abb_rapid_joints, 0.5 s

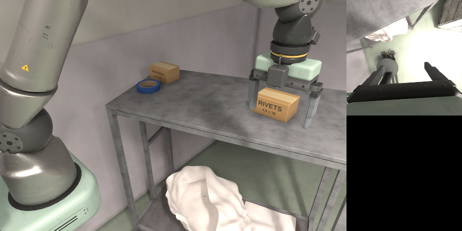R joints 40 27 -2 88 1 66 -42, 450 -363 204, 0 0 -100, 0 -100 0, 110. Torso joints 542. Base. Camera -30 -545 487, 58 63 -51, 71 -70 -6
MoveAbsJ [40.3,26.7,-1.5,87.6,0.8,65.7,-42.0], vmax, fine, tool0;
g_MoveTo 110.0;
Set_torso [542.2];
Set_base [0.0,0.0,0.0];

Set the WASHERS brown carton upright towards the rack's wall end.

MoveAbsJ [40.4,26.4,-1.6,87.9,0.8,65.6,-42.2], vmax, fine, tool0;
Set_base [79.2,0.1,0.1];
